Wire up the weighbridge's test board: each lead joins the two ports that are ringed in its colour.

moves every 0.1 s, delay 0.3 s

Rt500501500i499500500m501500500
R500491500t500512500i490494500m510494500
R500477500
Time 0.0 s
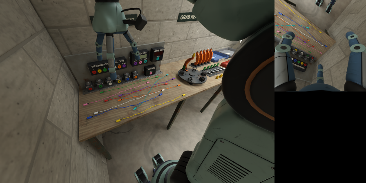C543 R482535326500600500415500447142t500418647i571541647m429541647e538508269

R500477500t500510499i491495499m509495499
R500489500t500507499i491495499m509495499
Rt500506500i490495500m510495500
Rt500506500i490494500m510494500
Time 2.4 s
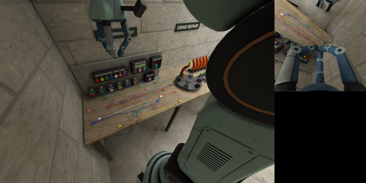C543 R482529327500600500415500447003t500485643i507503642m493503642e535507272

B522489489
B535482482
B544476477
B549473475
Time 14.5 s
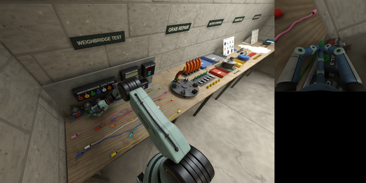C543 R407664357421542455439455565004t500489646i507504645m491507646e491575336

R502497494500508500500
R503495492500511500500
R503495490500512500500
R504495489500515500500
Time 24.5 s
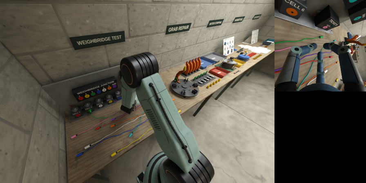C543 R504652396529549582590457493021t500481647i516509647m484509646e501538319

R505526531497508502500
R496524524498506501500
R493519517499504501500
R494512510
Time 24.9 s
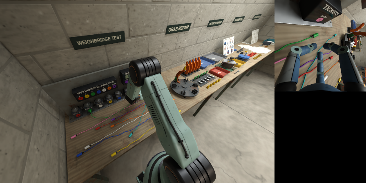C543 R516660411542555572589459480021t500481647i516509647m484509646e507546329

R497506504
R499501501500500500500
hold
hold
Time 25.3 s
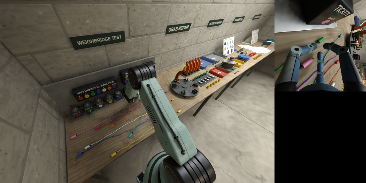C543 R514668417545557569588459476021t500481647i516509647m484509646e505556335

R502502504500499500500
R505503510500498500500
R507505513500497500500
R507507514500496500500
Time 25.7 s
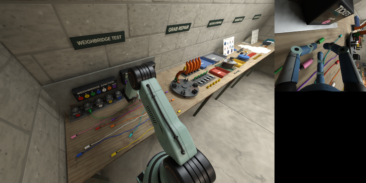C543 R514668418545557569588459476021t500481647i516509647m484509646e505557336

R506510511
R504512507
R501511504500499500500
R501508502
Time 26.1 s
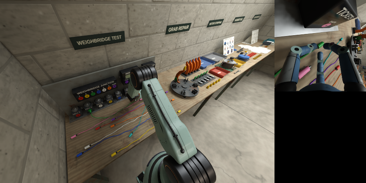C543 R517671424542557570589459480021t500481647i516509647m484509646e507560339

R501506500
hold
Rm498498501
Rt500496502
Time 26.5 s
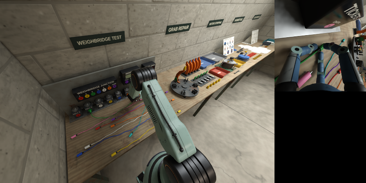C543 R517673425542557571589459480019t500483646i516509647m485511646e508562340

Rt500501502i496498500m501496501
Rt500502502m502496501
Rt500503501i496498500m503496500
Rt500503501i495497500m503496500
Rt500503501m503496500
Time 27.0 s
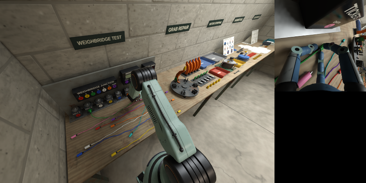C543 R517673425541557571589459481016t500485646i515508647m487510646e508562340

Rt500498501i495497500m499498500
Ri495497500
Rt500503499i495497497m504495498
R501503500500500500500
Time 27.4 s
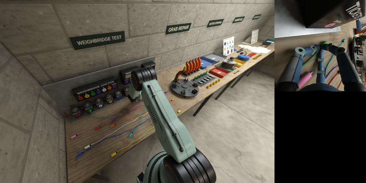C543 R517674425541557571589459481006t500490646i510506647m490508647e508563340

R501501499504500498500
R500499499507500495500m504496498
R499496499509500494500i496498498
R499492499510500494500
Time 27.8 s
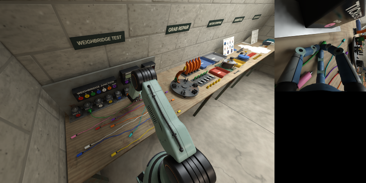C543 R517674425542556572589459480005t500490646i509505647m491507647e507563341

R500489499
R500486499
R500482500
R500482499
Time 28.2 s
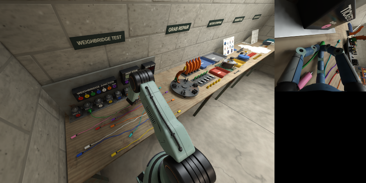C543 R517671424545543578586455475003t500490647i506503645m491507647e505566340

R500488500
R500496500
hold
hold
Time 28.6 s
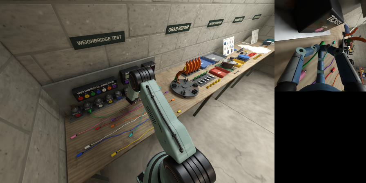C543 R517665424546542578586455475003t500490647i506503645m491507647e505561338

R495494492501499500500
R490488483501498500500
R486483475500497500500
R483481471499497500500
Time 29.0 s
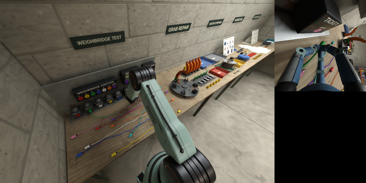C543 R517663424546542578586455475003t500490647i506503645m491507647e505560338

R480477466500496500500
R478475463500495500500t500504498i497498499m505495497
R476474462499494500500t500505497i497498498m506495496
R474473461499494500500i496498498
